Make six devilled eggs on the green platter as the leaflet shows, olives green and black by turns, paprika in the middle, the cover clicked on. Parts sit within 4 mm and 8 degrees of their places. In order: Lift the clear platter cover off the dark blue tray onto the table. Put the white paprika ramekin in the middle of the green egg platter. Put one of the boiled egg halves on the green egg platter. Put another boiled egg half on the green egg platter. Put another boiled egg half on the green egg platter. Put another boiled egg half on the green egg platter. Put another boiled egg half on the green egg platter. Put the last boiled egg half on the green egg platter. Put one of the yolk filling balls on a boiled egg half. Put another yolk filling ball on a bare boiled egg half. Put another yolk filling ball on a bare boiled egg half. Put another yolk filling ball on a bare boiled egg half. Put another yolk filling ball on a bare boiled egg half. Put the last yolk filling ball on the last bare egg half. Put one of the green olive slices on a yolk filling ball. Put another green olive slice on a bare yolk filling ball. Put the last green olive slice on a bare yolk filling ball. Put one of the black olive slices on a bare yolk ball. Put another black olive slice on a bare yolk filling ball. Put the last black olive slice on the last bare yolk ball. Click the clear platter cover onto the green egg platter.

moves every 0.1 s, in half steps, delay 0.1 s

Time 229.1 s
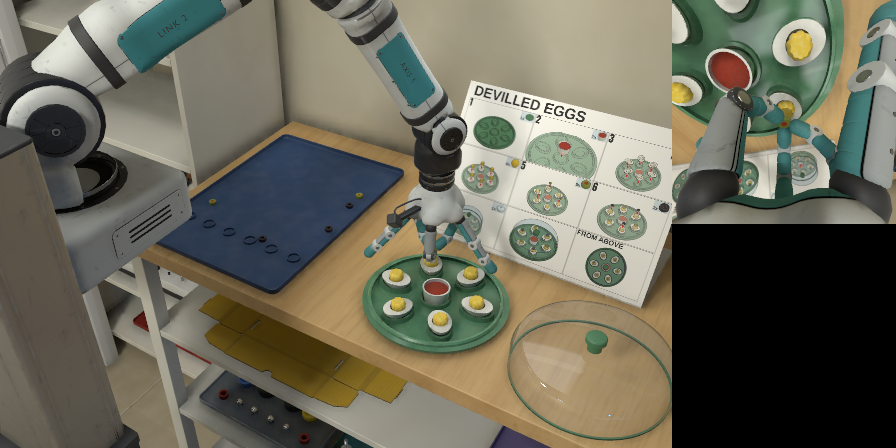C536 R536705505500600500525500597012t500487632i609464633m509512633r492512633l394466635e480560481

hold
hold
R497498500
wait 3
R497512500
R496522498m500499499l498499498
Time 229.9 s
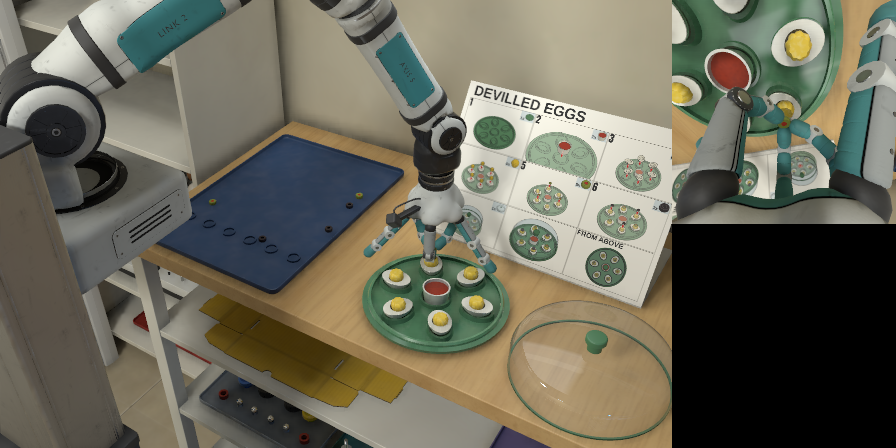C536 R536705506500600500525500597012t500487632i609464633m509512633r492512633l394466635e480560481

R496516498m500499500l499500499
Rt500499500m500501500r500501500l499500500
Rm500501500r499501500l499500499
R499498498t500498500m501501500
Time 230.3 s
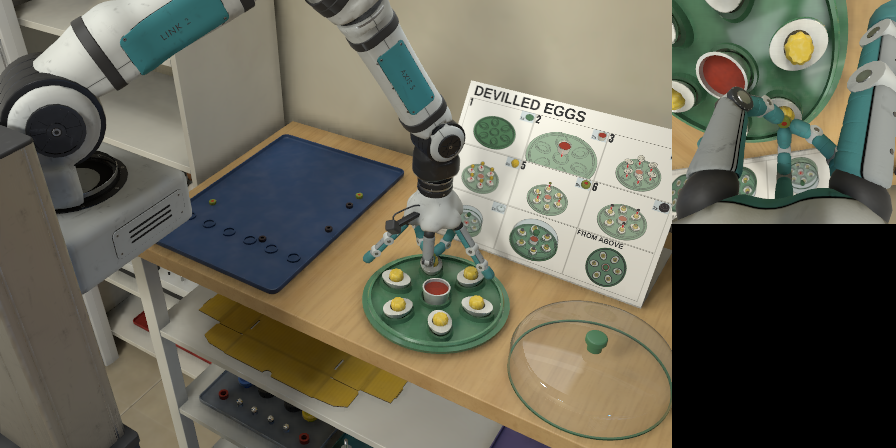C536 R536708506500600500525500597013t500486633i609464633m509512633r492513633l395466636e481562482

Rm501501500r499501500
Rt500497500m502503500r498503500l501500501
Rt500494500i501500499m503504500r497504500l498499498
Rt500495500i502499498l496498496
